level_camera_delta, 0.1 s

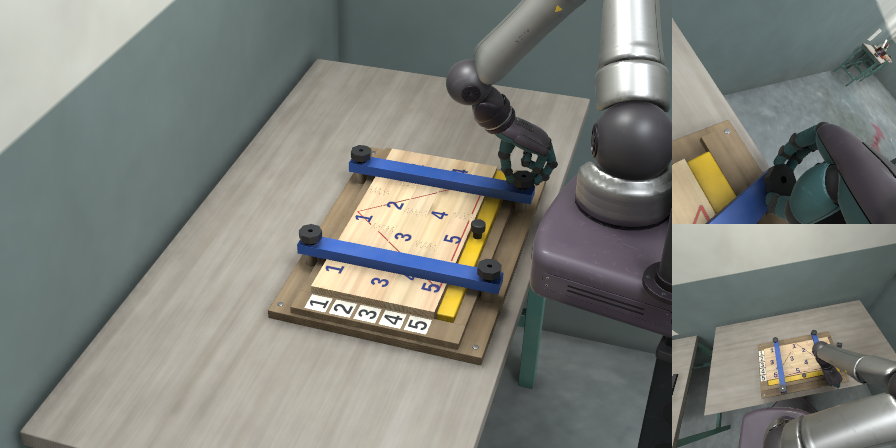R 317 1065 1610, 0 100 0, 100 0 9, 30, tips 15 24 124, 24 68 125, 6 69 126, -10 43 56, -22 42 51. Base. Camera 1148, -1 59 81, 100 2 0

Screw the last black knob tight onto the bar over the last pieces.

R500503500500500501486t501513497i499493498m500491497r500500500l500500500 B500500500
